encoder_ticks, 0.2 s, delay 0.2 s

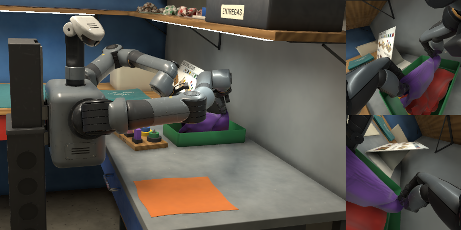R joints 92 24 -68 70 85 -44 -15, 692 170 123, 37 12 -92, 22 95 21, 0, tips 14 42 121, 23 46 123, 6 54 122, -14 43 56. L joints 100 73 -80 122 -120 102 -46, 527 177 111, 43 -2 -90, -45 -87 -19, 0, tips 17 -36 123, 24 -50 125, 6 -45 123, -14 -43 56. Torso joints 457. Base. Camera -149 -1466 549, 34 91 -24, 94 -34 5
3091,2327,1272,2842,3010,1551,1874,0,14,42,121,23,46,123,6,54,122,-14,43,56,3181,2877,1133,3442,681,3209,1527,0,17,-36,123,24,-50,125,6,-45,123,-14,-43,56,457,0,0,2048

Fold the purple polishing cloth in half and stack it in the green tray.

3111,2266,1275,2772,3012,1549,1864,0,20,66,109,22,31,116,6,46,118,-13,43,56,3169,2948,1132,3463,673,3172,1489,0,21,-69,108,23,-31,115,6,-34,116,-13,-42,57,457,0,0,2048
